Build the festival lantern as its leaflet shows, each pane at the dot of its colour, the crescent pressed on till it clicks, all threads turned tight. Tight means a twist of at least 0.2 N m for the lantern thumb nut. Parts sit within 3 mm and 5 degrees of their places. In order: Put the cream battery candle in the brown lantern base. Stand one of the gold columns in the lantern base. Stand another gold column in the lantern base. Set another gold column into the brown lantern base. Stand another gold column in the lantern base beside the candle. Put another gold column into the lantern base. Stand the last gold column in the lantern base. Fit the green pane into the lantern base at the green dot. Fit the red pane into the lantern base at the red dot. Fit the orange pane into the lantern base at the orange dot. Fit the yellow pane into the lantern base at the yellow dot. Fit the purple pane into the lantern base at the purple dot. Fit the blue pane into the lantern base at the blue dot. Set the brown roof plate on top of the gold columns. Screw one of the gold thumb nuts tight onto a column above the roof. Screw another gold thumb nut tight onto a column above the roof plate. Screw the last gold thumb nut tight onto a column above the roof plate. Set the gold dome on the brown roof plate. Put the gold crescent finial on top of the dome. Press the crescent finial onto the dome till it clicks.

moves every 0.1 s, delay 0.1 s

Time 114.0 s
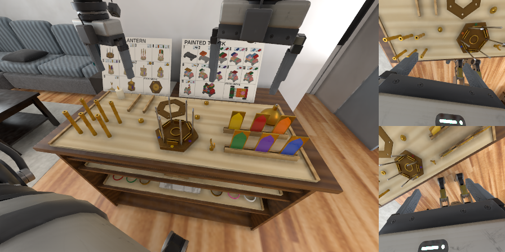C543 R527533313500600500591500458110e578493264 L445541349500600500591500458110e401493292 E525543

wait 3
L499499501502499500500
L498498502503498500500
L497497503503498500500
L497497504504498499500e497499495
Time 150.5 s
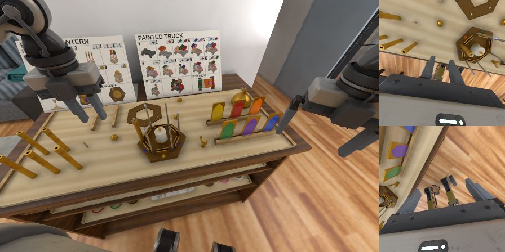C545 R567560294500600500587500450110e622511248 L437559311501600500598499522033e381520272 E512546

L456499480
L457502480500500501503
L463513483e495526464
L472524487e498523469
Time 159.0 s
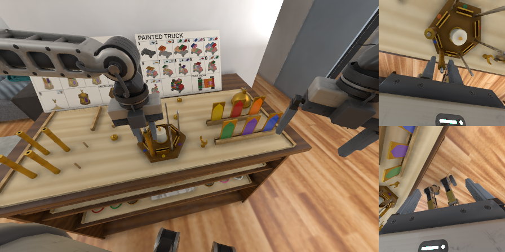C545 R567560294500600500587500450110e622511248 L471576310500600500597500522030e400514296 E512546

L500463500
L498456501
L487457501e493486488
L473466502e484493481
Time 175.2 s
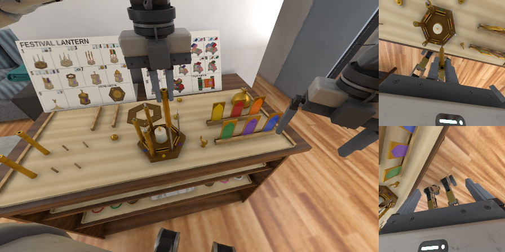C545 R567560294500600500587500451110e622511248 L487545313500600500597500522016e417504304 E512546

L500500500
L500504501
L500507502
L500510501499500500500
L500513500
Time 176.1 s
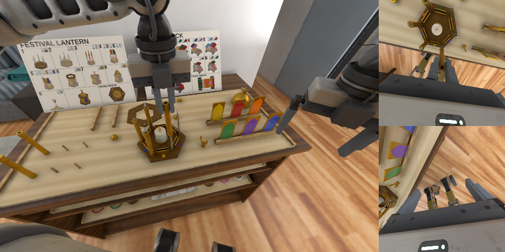C545 R567560294500600500587500450110e622511248 L487556314500600499597500522016e416510305 E512546

L500537500
L500533500e499512502
L500524500
L500514500
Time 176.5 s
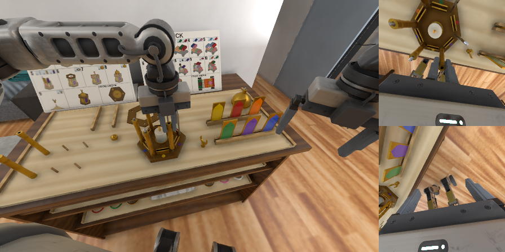C545 R567560294500600500587500450110e622511248 L487573314500600499597501522016e415517307 E512546

L500506500
hold
hold
L500501500500500499514
hold
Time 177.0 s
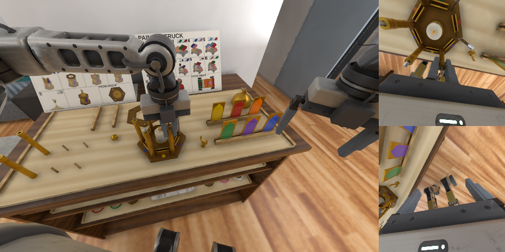C545 R567560294500600500587500450110e622511248 L487576314500600499597500522016e415518307 E512546

L500501500500500500500
hold
hold
hold
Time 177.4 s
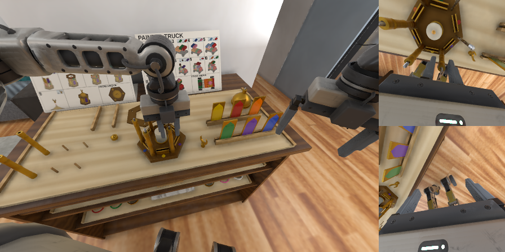C545 R567560294500600500587500450110e622511248 L486577314500600499597500522030e415519307 E512546

L501488500
L500475500
L497463500
L491457500
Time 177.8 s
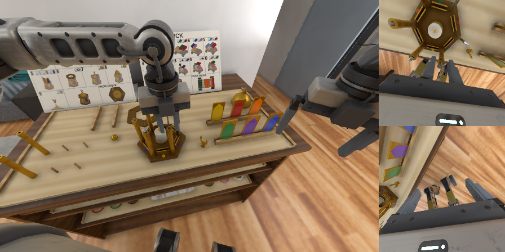C545 R567560294500600500587500450110e622511248 L486569314500600499597500522030e415516306 E512546

L476465500
L460479500e466496478
L451494500e460505473
L449504500500500500503e459511469
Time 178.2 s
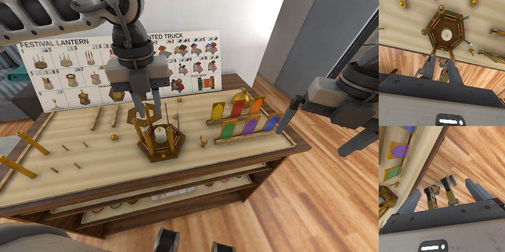C545 R567560294500600500587500451110e622511248 L473556314501600499597500522030e406512300 E512546

L449508500
L449508500
L449508500
L449508500
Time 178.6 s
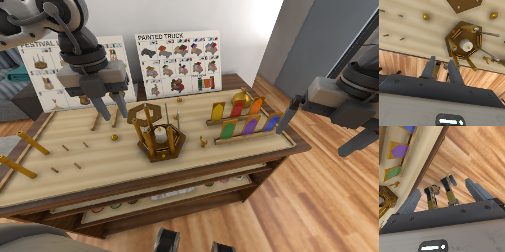C545 R567560294500600500587500450110e622511248 L451559314501600499597499522033e388518285 E512546

L448507500
L448507500
L449508500
L449508500
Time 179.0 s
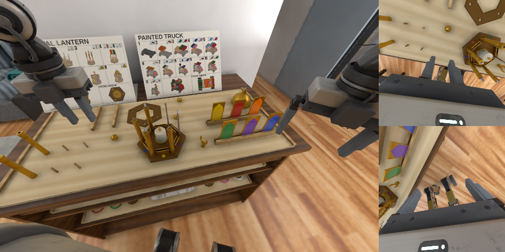C545 R567560294500600500587500450110e622511248 L428563313501600499597499523033e378525267 E512546

L449507500
L449507500500500501503
L449507500
L449508500e498509478
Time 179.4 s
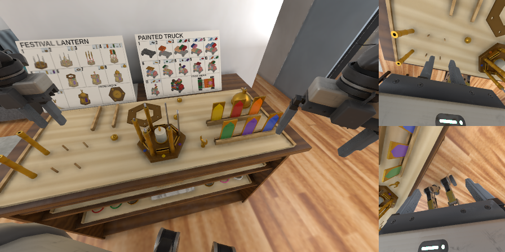C545 R567560294500600500587500450110e622511248 L405566313501600499597500523036e374529252 E512546

L449508500e499509483
L450507500
L457506501
L467505501501500501500
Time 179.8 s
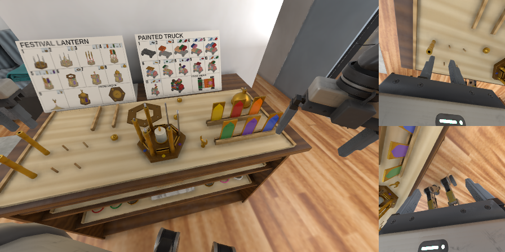C545 R567560294500600500587500451110e622511248 L382570313501600499597500523036e373532244 E512546

L482502500
hold
L500500501
hold
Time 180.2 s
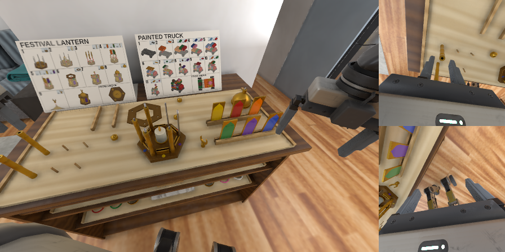C545 R567560294500600500587500450110e622511248 L376570313500600500597500523036e373532243 E512546

L501502500
L501511500
L500520500
L500523500
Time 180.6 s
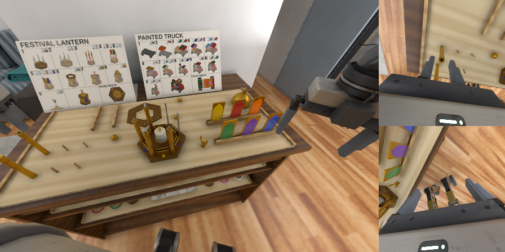C545 R567560294500600500587500450110e622511248 L376574313500600500597500523036e373532242 E512546

L500521500
L500512500
L500504500
hold
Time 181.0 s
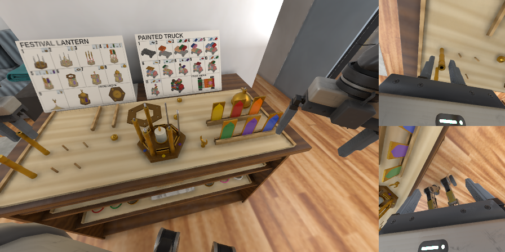C545 R567560294500600500587500450110e622511248 L376581313500600500597500523036e373532241 E512546

L500500500500500500474
hold
hold
hold
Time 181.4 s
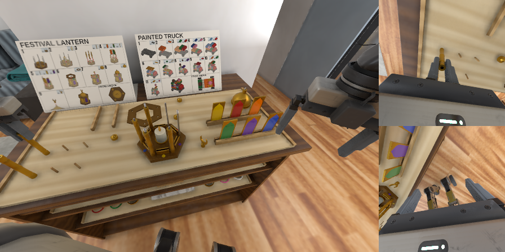C545 R567560294500600500587500450110e622511248 L376581313500600500597500523015e373532241 E512546

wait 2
L500487500
L501474501e500502504
L510466503e501502510
L521462506
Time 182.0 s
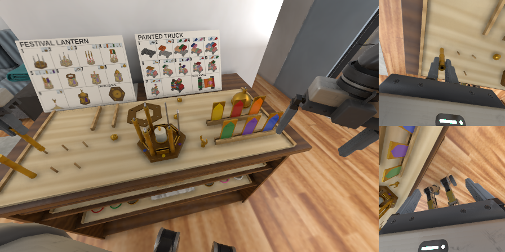C545 R567560294500600500587500450110e622511248 L376573313500600500597500523016e373532242 E512546

L535469510
L545480511
L549485513
L550485513
